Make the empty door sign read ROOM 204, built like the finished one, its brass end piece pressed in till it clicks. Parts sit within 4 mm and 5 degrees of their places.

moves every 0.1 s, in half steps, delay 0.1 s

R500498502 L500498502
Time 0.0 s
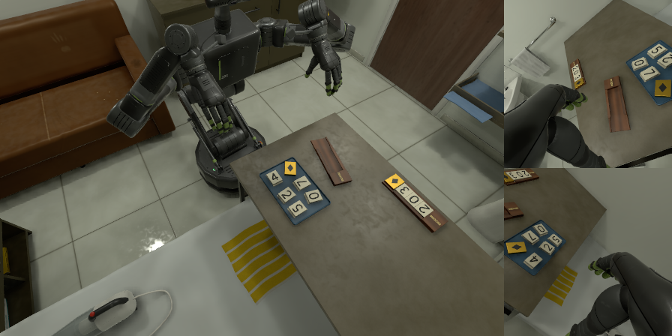C558 R472634387500600500559500419096t515488623i521606624m504606625r487607622l472604602e402636388 L558641434500600500441500581096t515512623i521394624m504394625r487393622l472396602e589637500

B502496496
B506487486
B511474471
B516461457
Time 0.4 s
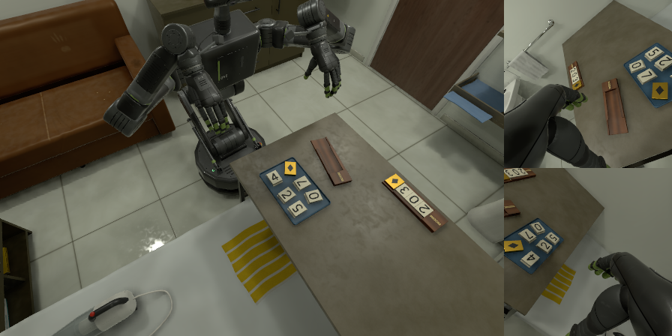C558 R469633384500600500557500418096t515488623i521606624m504606625r487607622l472604602e399636386 L555641430499600500443500582096t515512623i521394624m504394625r487393622l472396602e587637496

B519450445
B522443438
B523439433
B523440433
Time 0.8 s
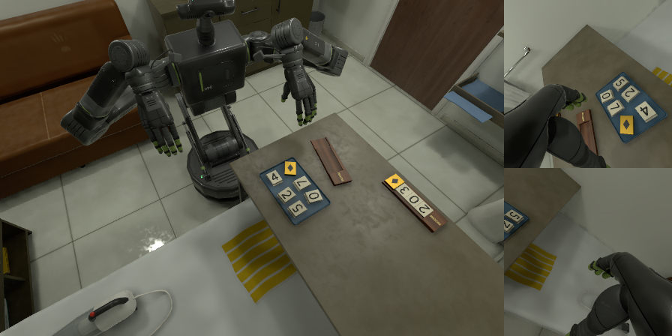C558 R430634362500600500541500409096t515488623i521606624m504606625r487607622l472604602e360637378 L523642391500600500459500591096t515512623i521394624m504394625r487393622l472396602e567637450

B521444437
B519451446
B516460456
B512472469
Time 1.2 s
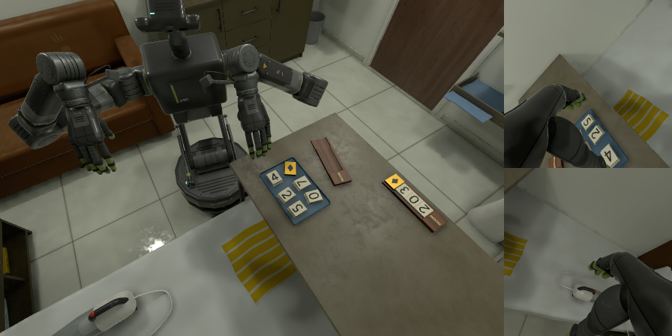C558 R393634351501600500526500404096t515488623i521606624m504606625r487607622l472604602e328636377 L490641364500600500474500596096t515512623i521394624m504394625r487393622l472396602e543637416

B506486484
hold
hold
hold
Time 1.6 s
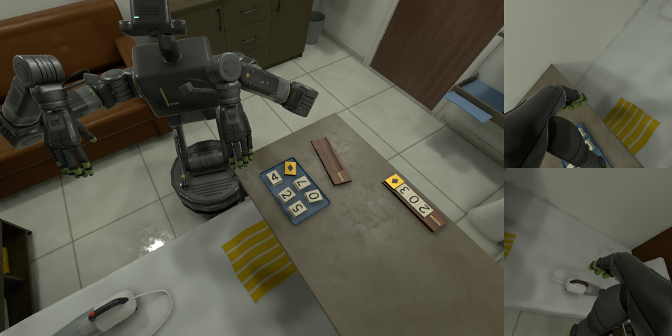C558 R388633350500600500524500403096t515488623i521606624m504606625r487607622l472604602e323636377 L484641360500600500476500597096t515512623i521394624m504394625r487393622l472396602e539637410

hold
hold
hold
hold
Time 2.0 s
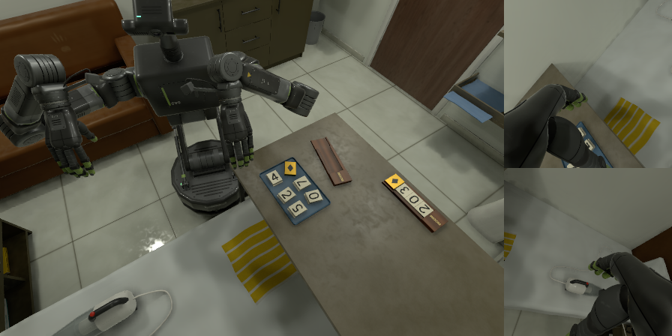C558 R387634349500600500524500403096t515488623i521606624m504606625r487607622l472604602e323636378 L484642360500600500476500597096t515512623i521394624m504394625r487393622l472396602e539637410

hold
hold
Lr500504501
Li501500500m501500500r500524499l501512505
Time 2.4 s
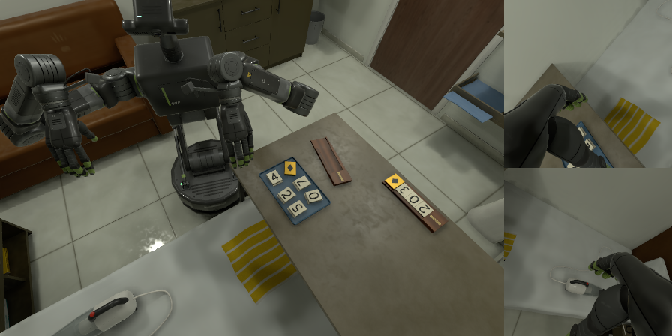C558 R388634350500600500524500403096t515488623i521606624m504606625r487607622l472604602e323636378 L484641360500600500476500597096t515512623i521394624m504394625r487394622l472396602e539637410

Li502500500m502500500r501557481l505543504
Li502500500r502558455l507562480
Lr503535451l505547456
Lr501509470l502519459
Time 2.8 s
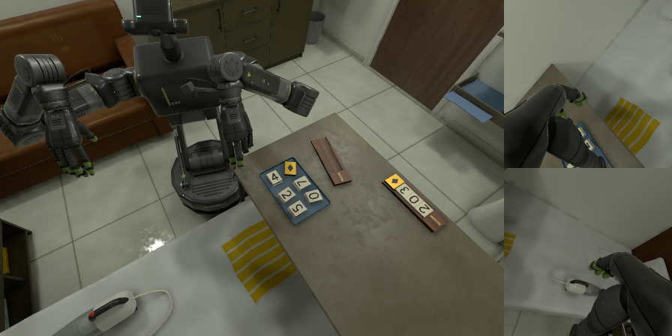C558 R388634350500600500524500403096t515488623i521606624m504606625r487607622l472604602e323636378 L484641360500600500476500597096t515512623i523395624m506394625r489457588l478454594e539637410

Ll500501478
Lr500500498l501500495
L504502502500506500500t500496501i500507501m500504500r500499496l501499497
L512512501500520500500t500491501i500512501m500509500e528502528
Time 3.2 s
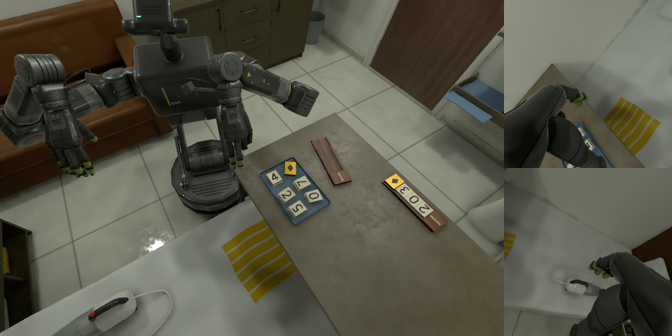C558 R388634350500600500524500403096t515488623i521606624m504606625r487607622l472604602e323636378 L484641360500600500477500597096t515512623i523395624m506394625r490460570l479462562e539637410

L524526500500540500500t500489501i501514500m500512500r500500497e550504554
R502498502 L540542499500566500500t500487500i501512500m500512500l500500499e566526576
L552556500500584502500t500488500i500512500m500512500
L556562499500592502500t500488500i500507500m500512500
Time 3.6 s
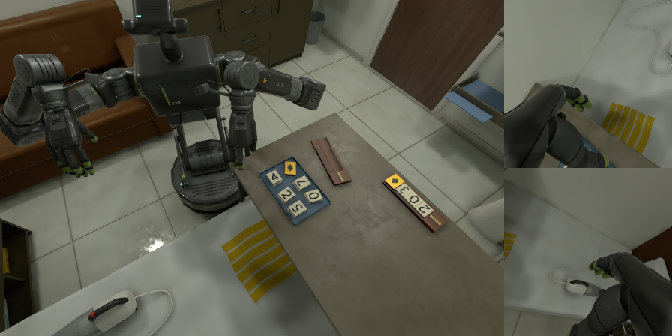C558 R388634350500600500524500403096t515488623i521606624m504606625r487607622l472604602e323636378 L491649360501600501517499599068t515495624i524415625m506411625r490460566l479461560e550643422

L556564497500594502500t500494500i500505500m500511500
L554562497500594502500t500495500i500504500m500505500
L554562497498592500500t500496500m500503500
L552560496498592500500t500496500
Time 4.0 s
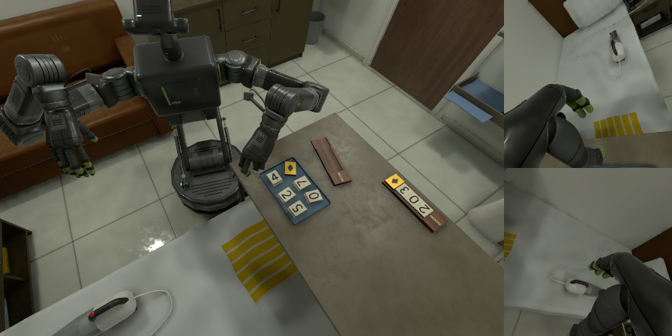C558 R388634349500600500524500403096t515488623i521606624m504606625r487607622l472604602e323636378 L501661359500600501567499574053t515488624i524420625m506420625r490460566l479461559e554652429

L552562496498594500500t500495500i500503500m500504500
L552562496500596500500t500501500i500501500m500501500
L552562496500594500500t499500500
L552562496500594500500i500499500e470496451
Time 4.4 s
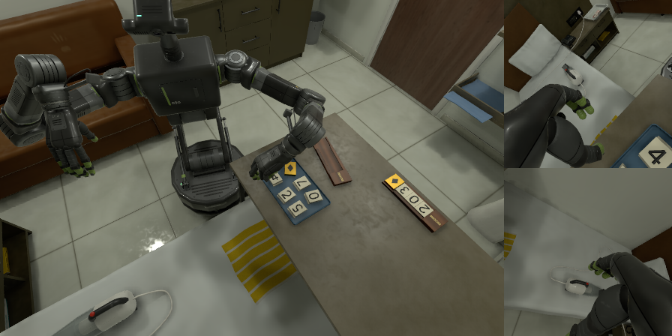C558 R388634349500600500524500403096t515488623i521606624m504606625r487607622l472604602e323636378 L512673358500600500598500519047t515485624i524423625m506422625r490460566l479461559e552659427

L550560498500592498500t500499500e474472456
L546550498498584498500e475460460
L540544499498574498500e475458462
L536542499500568500500e475448464
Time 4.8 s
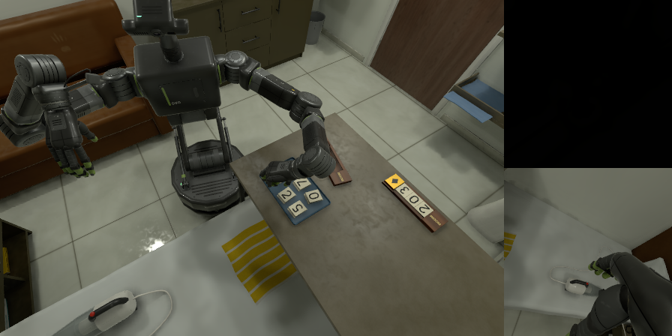C558 R388634349500600500524500403096t515488623i521606624m504606625r487607622l472604602e323636378 L522686357500600500589500455048t515485624i524422625m506422625r490460566l479461559e545654417

L536542499500566500500e471436463
L536538497500560500500e467440465
L530528499498548498500e470456471
L520520502498532498500e480478480
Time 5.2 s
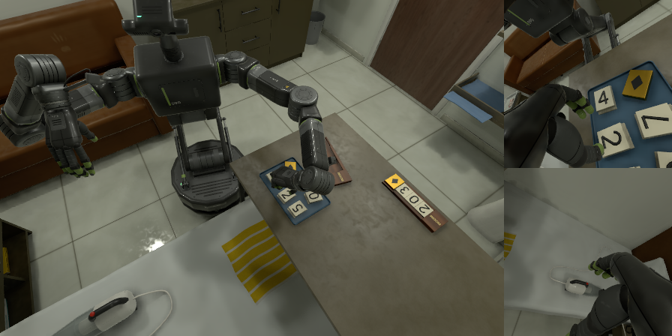C558 R388634349500600500524500403096t515488623i521606624m504606625r487607622l472604602e323636378 L529694357499600501567501426048t515485624i524422625m506422625r490460566l479461559e541645412

Le491490491
L502502502500506500500
hold
hold
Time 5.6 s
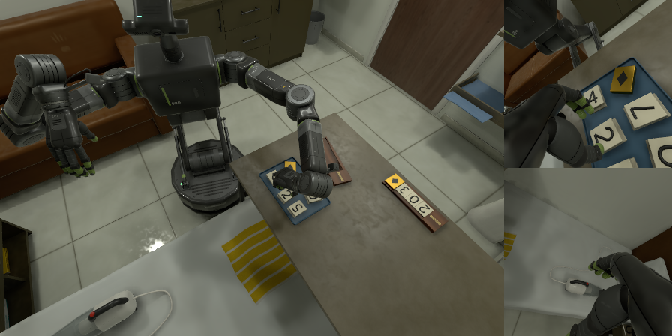C558 R388634349500600500524500403096t515488623i521606624m504606625r487607622l472604602e323637378 L530695357500600500559500419048t515485624i524422625m506422625r490460566l479461559e539642409

hold
hold
L500498504
hold
L500498504
